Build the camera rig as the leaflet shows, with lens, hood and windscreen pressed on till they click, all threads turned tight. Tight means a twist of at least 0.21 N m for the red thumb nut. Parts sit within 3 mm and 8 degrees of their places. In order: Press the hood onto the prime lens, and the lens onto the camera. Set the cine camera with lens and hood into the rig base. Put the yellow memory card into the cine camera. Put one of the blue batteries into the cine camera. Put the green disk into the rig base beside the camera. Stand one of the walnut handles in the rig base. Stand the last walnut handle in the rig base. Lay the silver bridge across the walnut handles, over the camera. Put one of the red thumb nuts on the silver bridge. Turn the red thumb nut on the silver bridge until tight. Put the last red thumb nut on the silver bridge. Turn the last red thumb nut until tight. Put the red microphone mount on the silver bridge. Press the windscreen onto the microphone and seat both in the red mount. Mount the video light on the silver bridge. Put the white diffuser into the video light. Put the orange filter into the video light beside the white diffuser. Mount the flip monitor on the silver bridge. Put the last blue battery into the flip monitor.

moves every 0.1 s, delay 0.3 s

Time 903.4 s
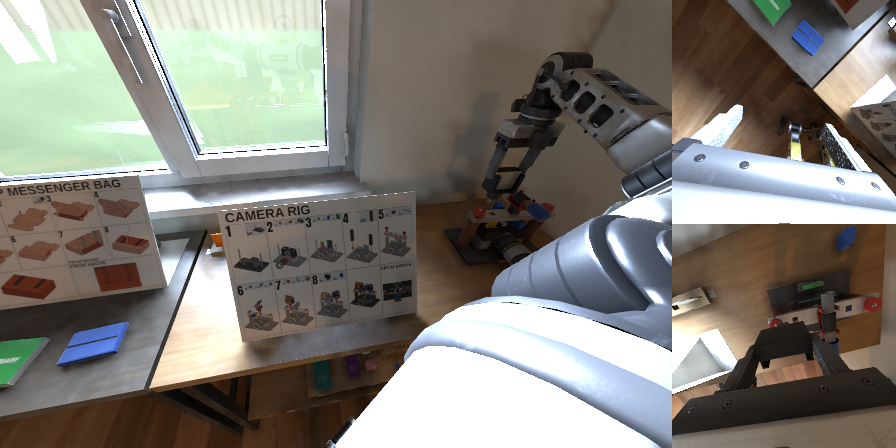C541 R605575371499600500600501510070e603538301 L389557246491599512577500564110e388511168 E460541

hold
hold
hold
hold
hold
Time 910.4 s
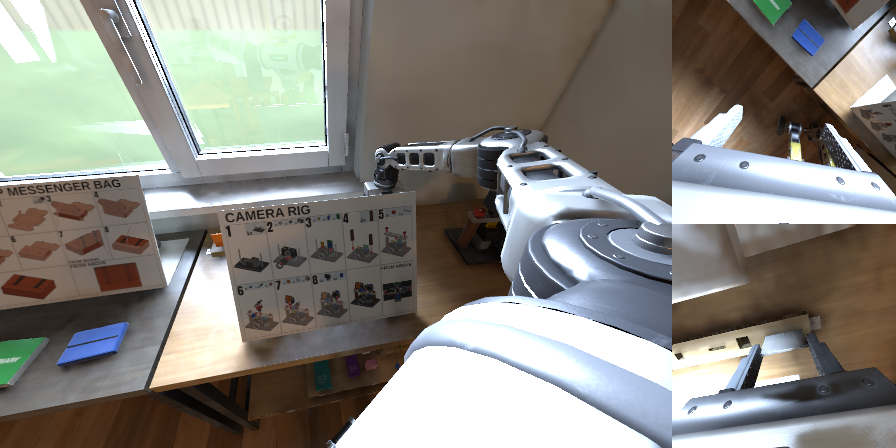C541 R535624388500600500599500517062e569544330 L389557246491599512577500564110e388511168 E460541

R500466500
R501454500
R501445500
R504441499e507482497 Le500500501
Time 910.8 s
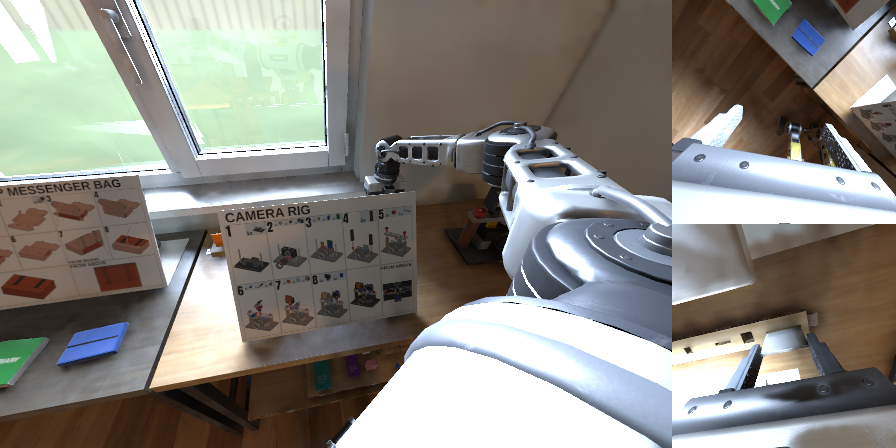C541 R535617388500600500599500517062e571542329 L389557246491599512577500564110e388511168 E460541

R508442497
R518446495499501500500
R528451493499502500500
R539461490500502500500
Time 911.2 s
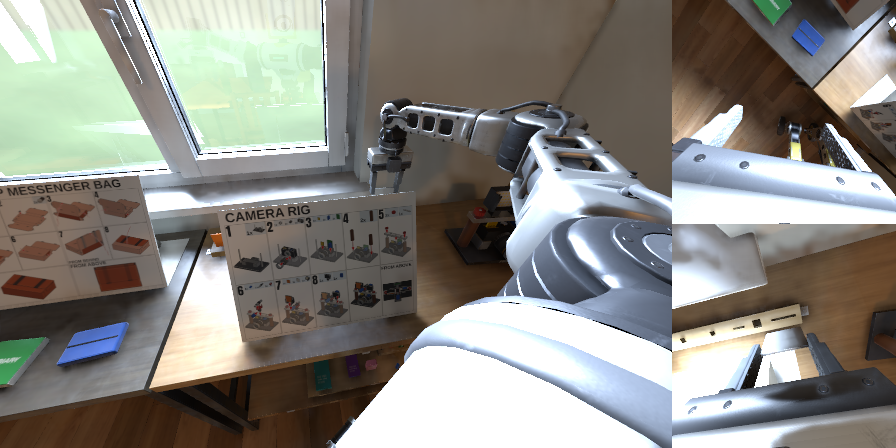C541 R535597388500600500599500517062e575535327 L389557246491599512577500564110e388511168 E460541

R548471487500502500500
R554482486499503499500
R556491486499503499500
R556497485500502500500
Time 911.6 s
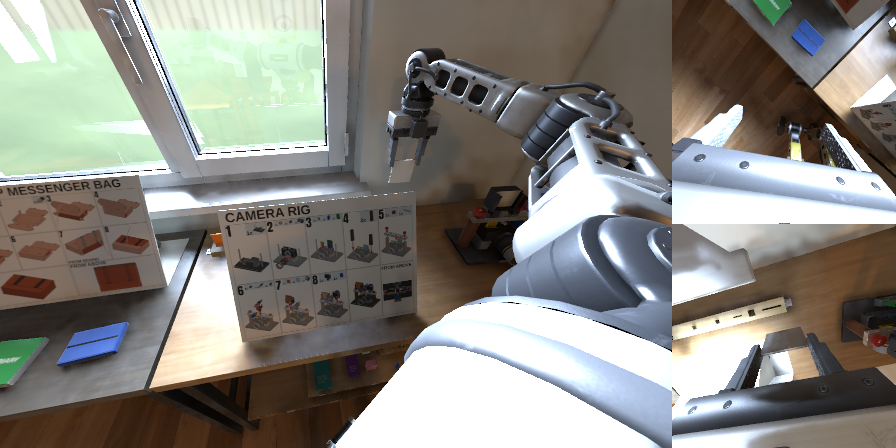C541 R548572385499600500599501515062e582531323 L389557246491599512577500564110e388511168 E460541

R557499485500502500500
R557500485
R557501485
R557501485e512508483
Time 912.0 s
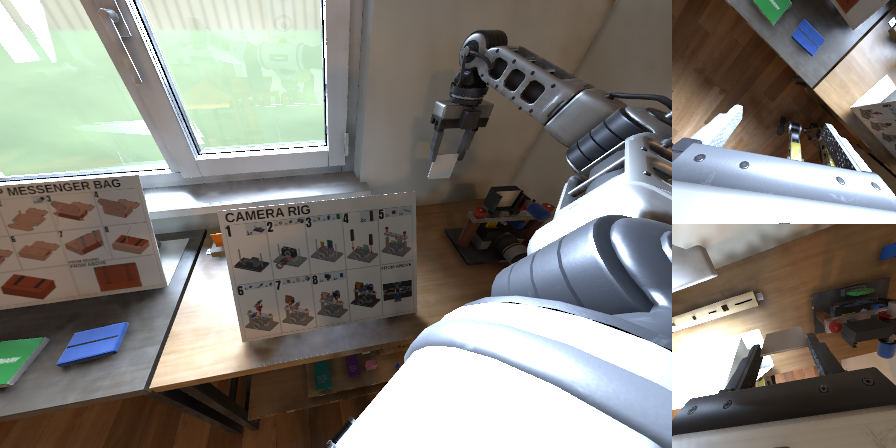C541 R572567379500600500599500511062e594534313 L389557246491599512577500564110e388511168 E460541

R555500485e509508486
R544500488
R530500492
R515500496
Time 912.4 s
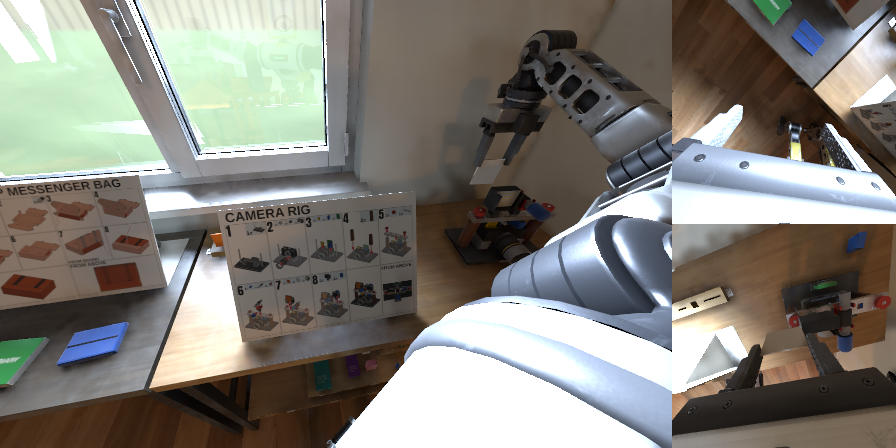C541 R598567372499600499600501510062e601537305 L389557246491599512577500564110e388511168 E460541

R505500499
hold
hold
hold
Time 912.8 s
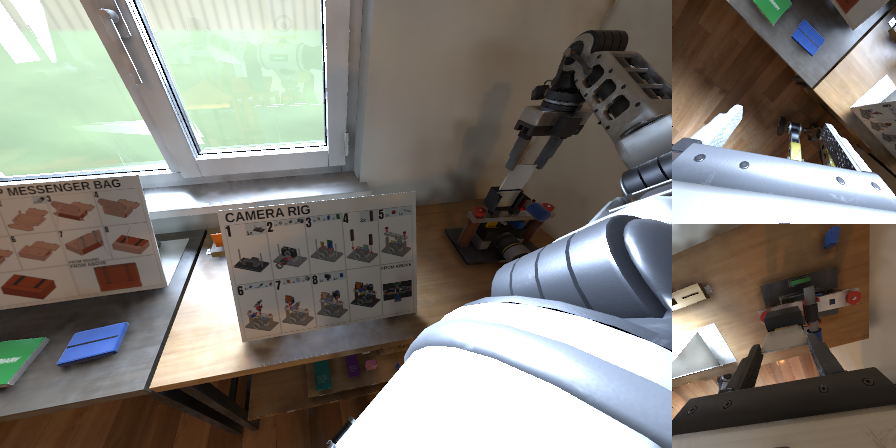C541 R612567368500600499600501510062e603539302 L389557246491599512577500564110e388511168 E460541

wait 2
R499502500501501500500
R499504499
R500504499501501500500
R500504500
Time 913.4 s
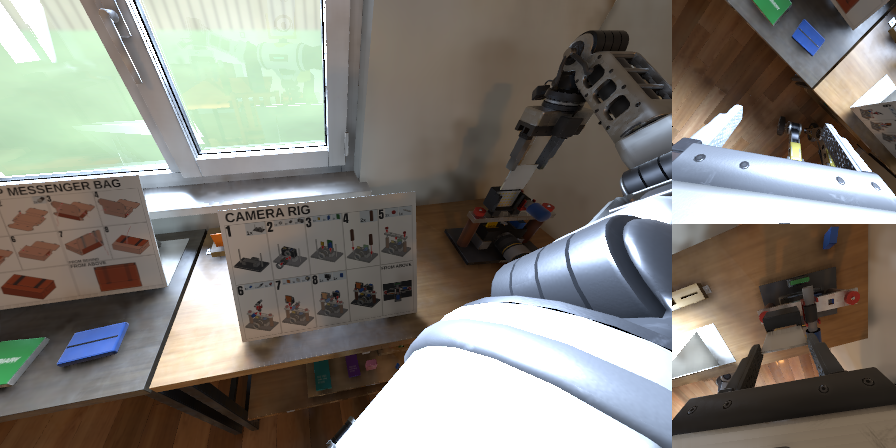C541 R612567368500600499600500510062e603538302 L389557246491599512577500564110e388511168 E460541

R500505500
R500505500
R500503500
hold
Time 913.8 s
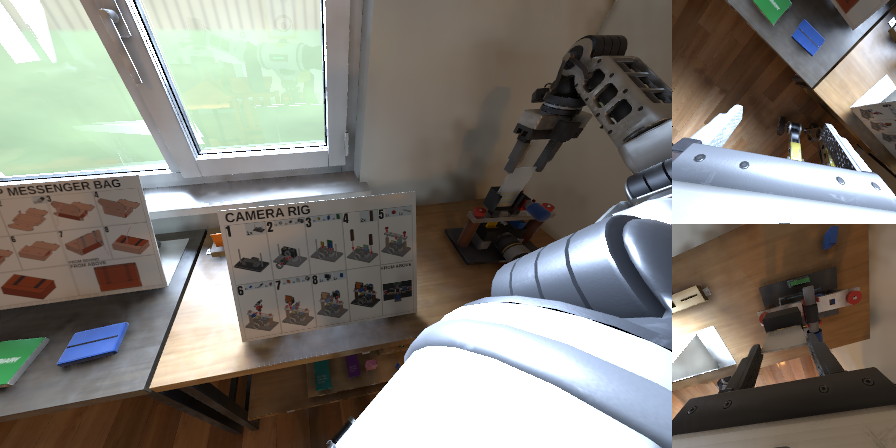C541 R612569368500600501600500508062e604539300 L389557246491599512577500564110e388511168 E460541

hold
R500506500
R500512500
R500514500
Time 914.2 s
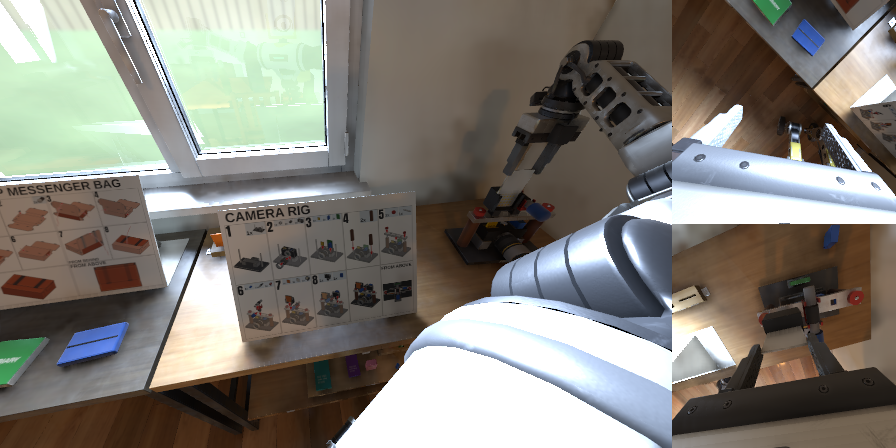C541 R612570368500600501600500508062e604539300 L389557246491599512577500564110e388511168 E460541

R500514500
R500515500
R500514500
R500512500
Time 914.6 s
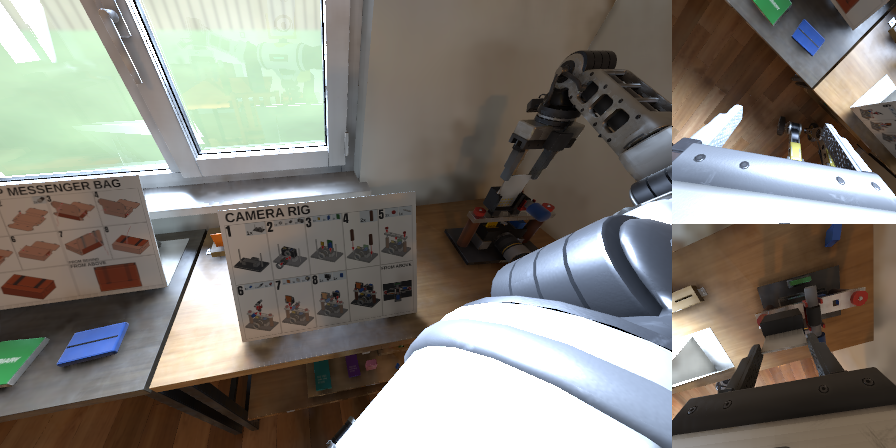C541 R612575368500600501600500508062e605540298 L389557246491599512577500564110e388511168 E460541

R500510500e500506499
Re500503501
hold
R500503500500500500500
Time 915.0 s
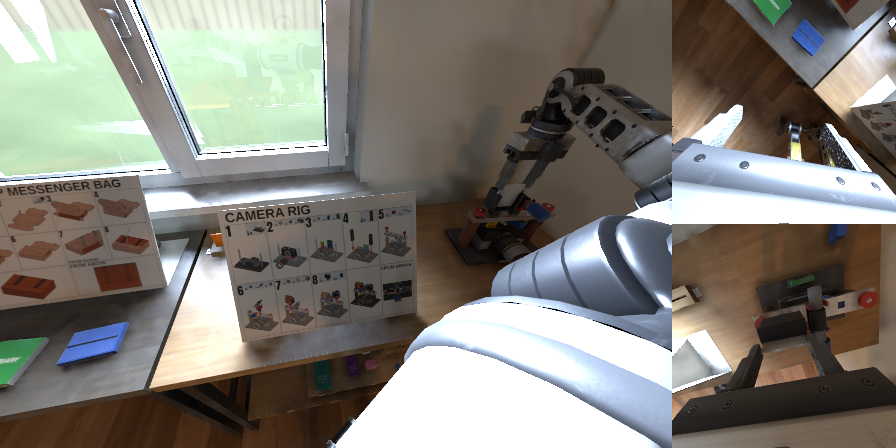C541 R612580368500600501600500508062e606541297 L389557246491599512577500564110e388511168 E460541

hold
hold
R500503501500500500512
hold
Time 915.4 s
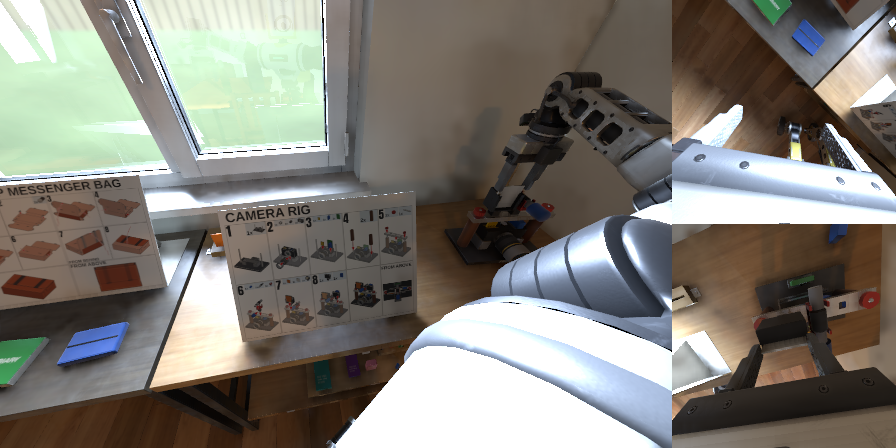C541 R612582368501600501600499508062e606541297 L389557246491599512577500564110e388511168 E460541

hold
hold
hold
hold
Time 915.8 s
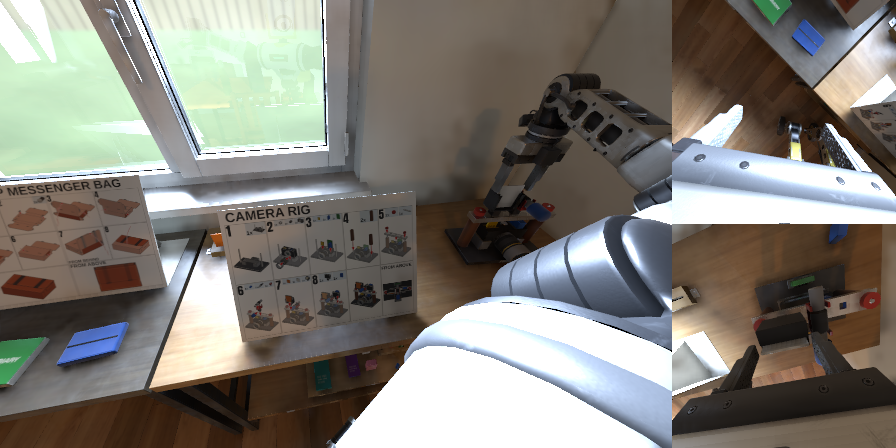C541 R612582368501600501600499508074e606541297 L389557246491599512577500564110e388511168 E460541

R500498500
R499489500
R495480499
R477478499
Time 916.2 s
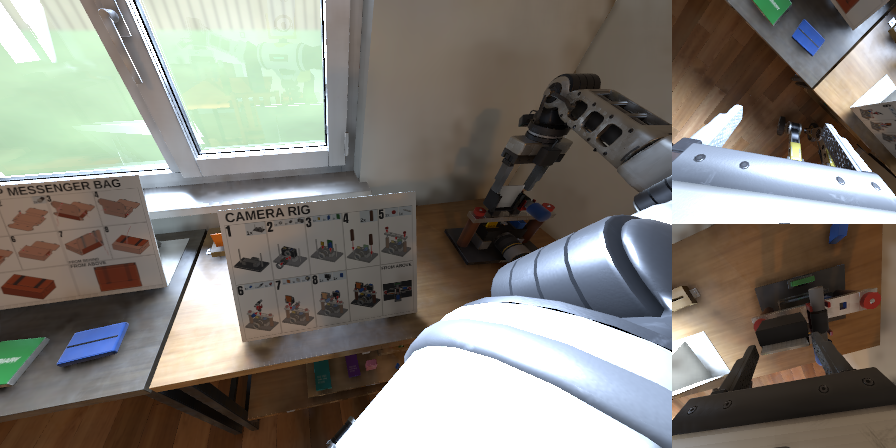C541 R612582368501600501600499508074e606541297 L389557246491599512577500564110e388511168 E460541

R457482498499500500503
R445489498
R441494498e494501509
R440498497
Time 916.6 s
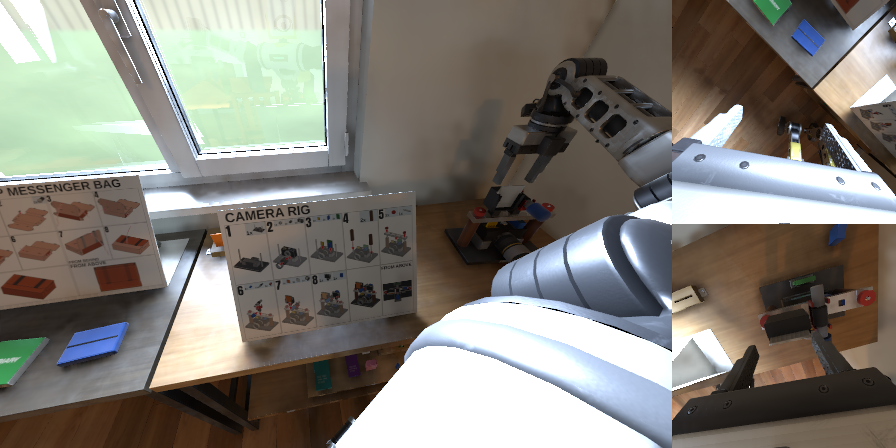C541 R607575368501600501600499508074e605540298 L389557246491599512577500564110e388511168 E460541

R440499497
R440501497
R440503498500500501503
R440506498
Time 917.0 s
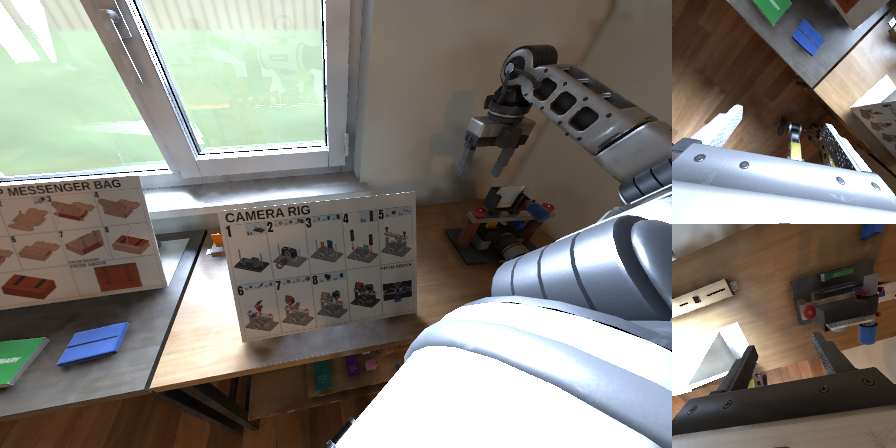C541 R582572367501600501600499508077e603540301 L389557246491599512577500564110e388511168 E460541

R442511498
R447521498
R455530498
R471532499
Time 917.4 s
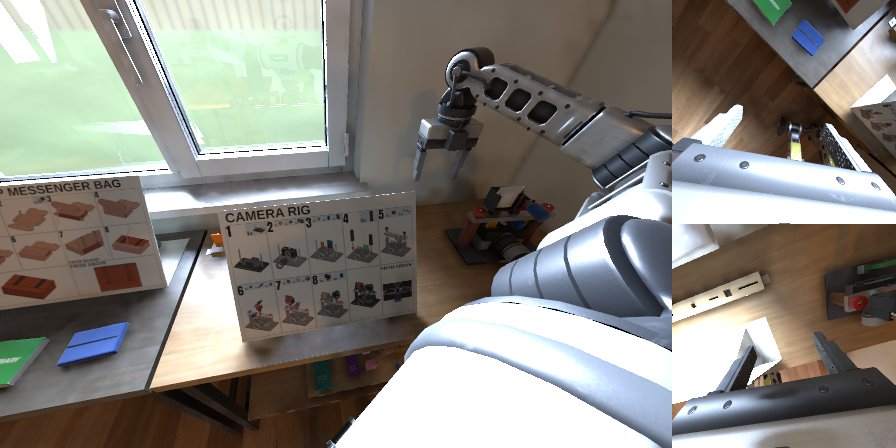C541 R559573366501600501600499508080e597536309 L389557246491599512577500564110e388511168 E460541

R487527500
R496516500
hold
hold
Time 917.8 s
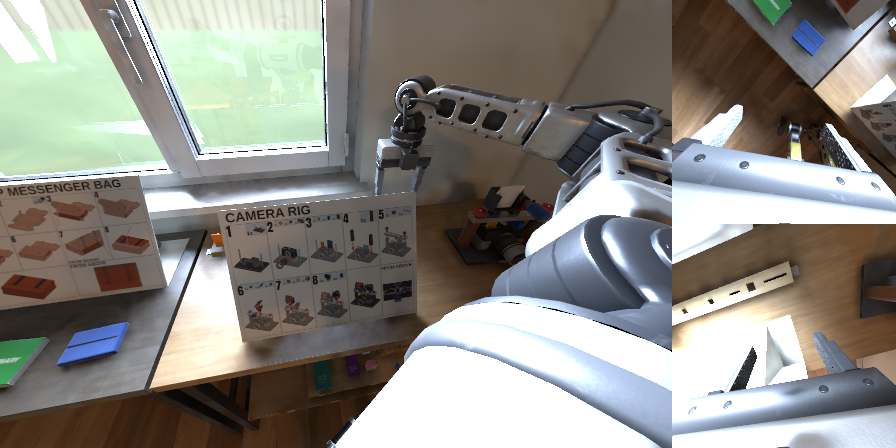C541 R536585365501600500600499508080e590534317 L389557246491599512577500564110e388511168 E460541

hold
hold
hold
B500500507
B500500521
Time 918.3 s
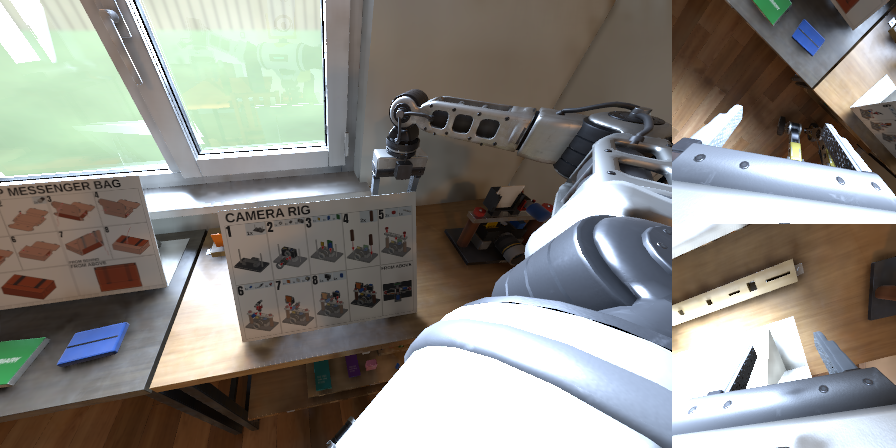C541 R535589365500600501600500508080e590535317 L389557246491599512577500564110e388511168 E460541

R499500500 B500500536
L499500499 B500500548
R499500500 B500500558
L500500499 B500500566
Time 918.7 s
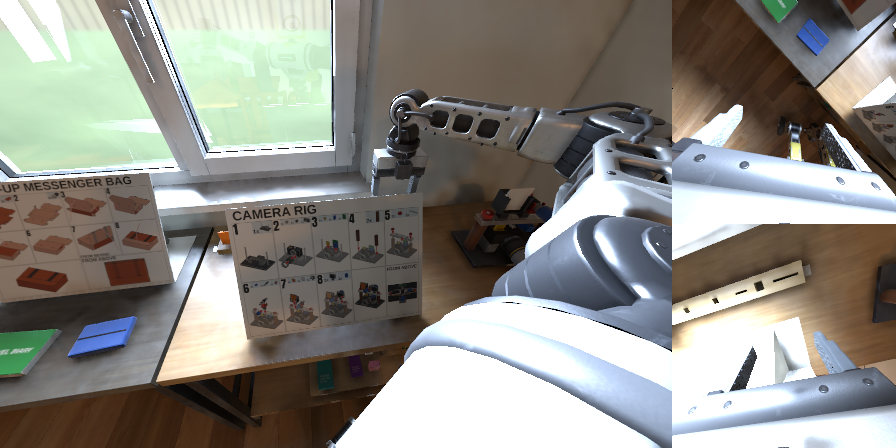C541 R535589365500600501600500508080e591535316 L389557246491599512577500564110e387511170 E460541

R499500500 B500500571
B500500572
B500500569
B500500564
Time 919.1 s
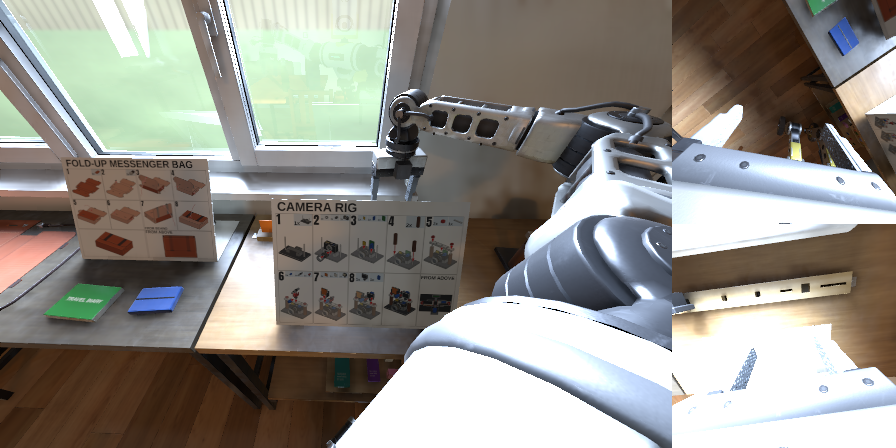C541 R535589365500600501600500508080e592535315 L388557246491599512577500564110e387512171 E460541

B500500556
B500500545
R501500500 B500500532
B500500517
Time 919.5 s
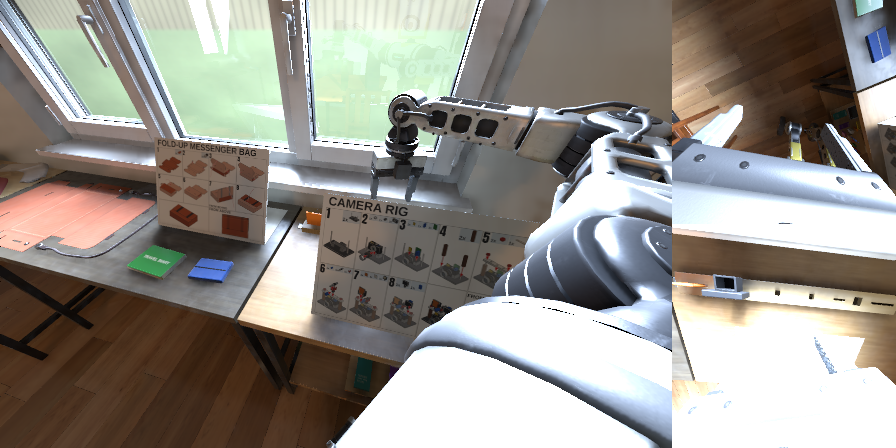C541 R535589365500600501600500508080e592535316 L389557246491599512577500564110e387512171 E460541

R502500500 L500500501
hold
L501500501
hold
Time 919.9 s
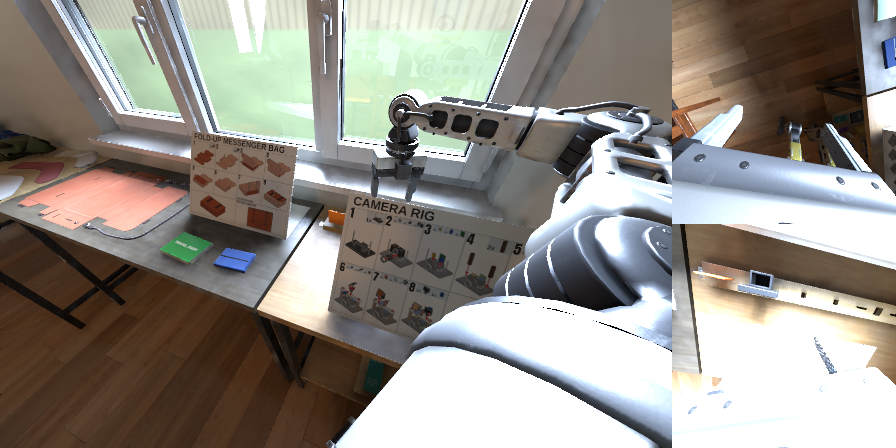C541 R535589365500600501600499508080e590535317 L389557246491599512577500564110e388512168 E460541

L500500500
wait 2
R490504508500501500500
R478508517500504500500
R466513526500509500500
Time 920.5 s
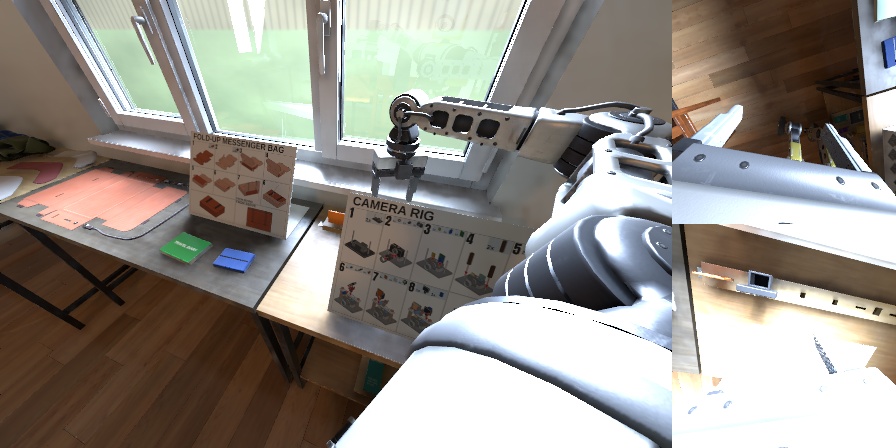C541 R535589365500600501600500508080e590535317 L389557246491599512577500564110e388511168 E460541

R457517533500514500500
R454521535500517500500
R455525534500518500500
R458531532500517500500
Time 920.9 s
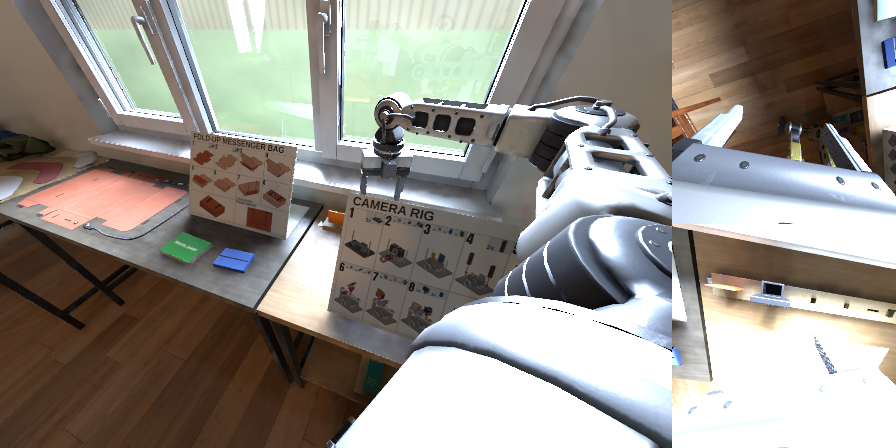C541 R527592372500600501600500501080e581534324 L389557246491599512577500564110e388511168 E460541

R463536528500515501500
R475535519501510501500
R488530510501505500500
R496517504
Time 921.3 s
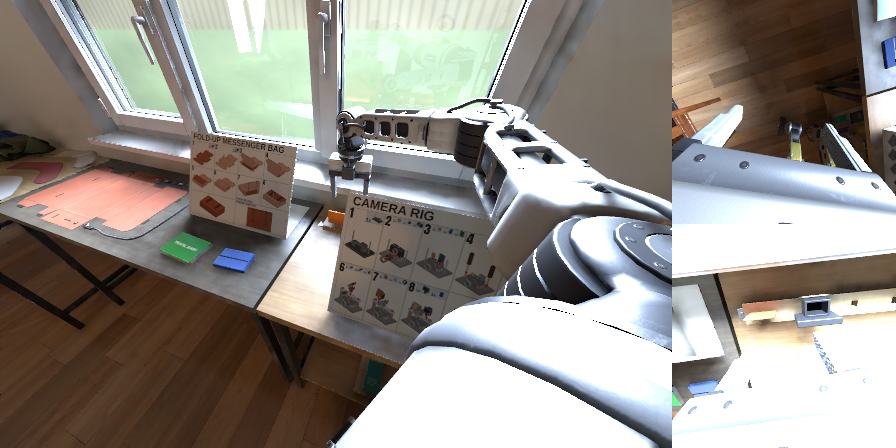C541 R507603386501600499597499476080e555537334 L389557246491599512577500564110e388511168 E460541

hold
hold
hold
hold
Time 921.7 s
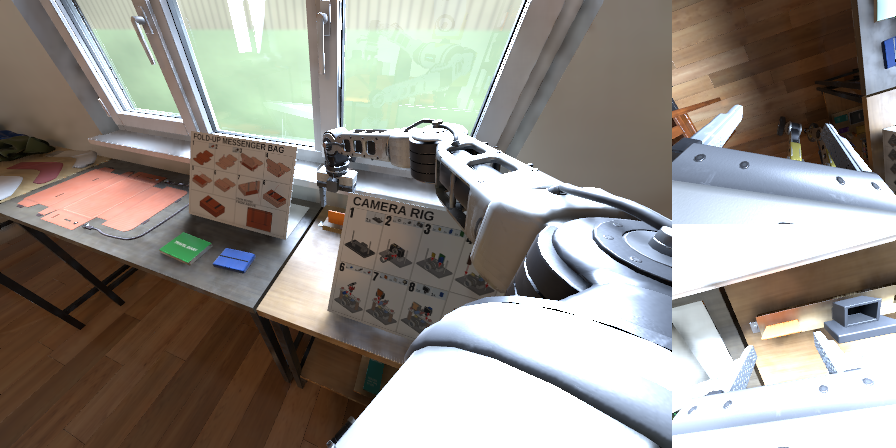C541 R500616392500600499594500466080e542544336 L389557246491599512577500564110e388511168 E460541

hold
hold
R499509500
R498518501
R498521501
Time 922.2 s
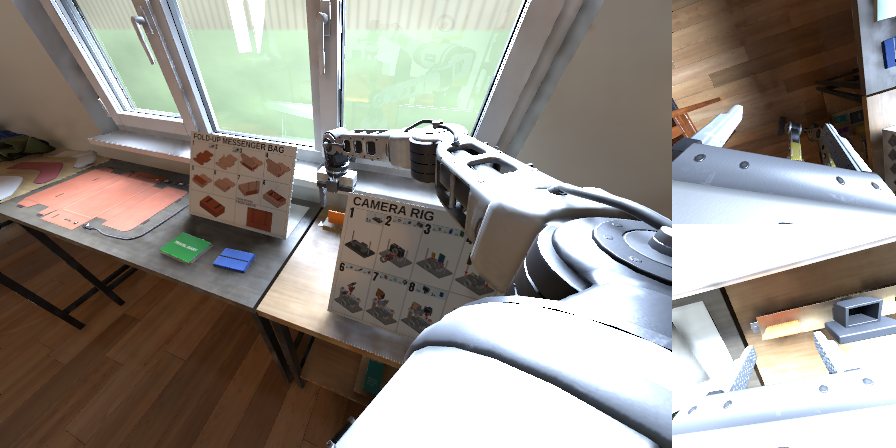C541 R500615392500600500594500466080e542544336 L389557246491599512577500564110e388511168 E460541

R500517500
R500510500
hold
R500500500
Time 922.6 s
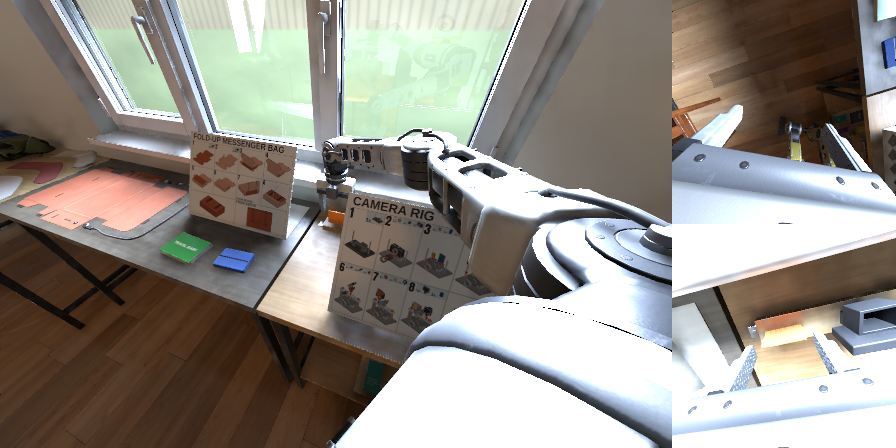C541 R499622392500600500594500466080e539547335 L389557246491599512577500564110e388511168 E460541

R500500499500500500478
hold
hold
hold
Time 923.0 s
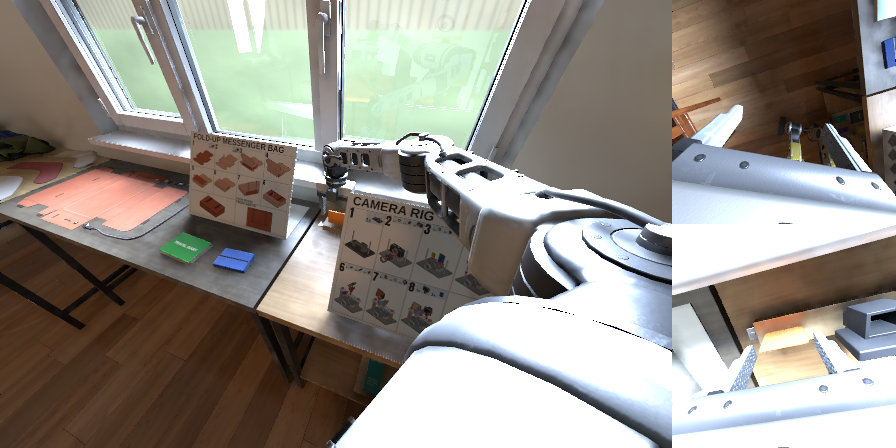C541 R499624392500600500594500466080e538549335 L389557246491599512577500564110e388511168 E460541

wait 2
R500492500
R500484500
R502477496
R504474490e522480501
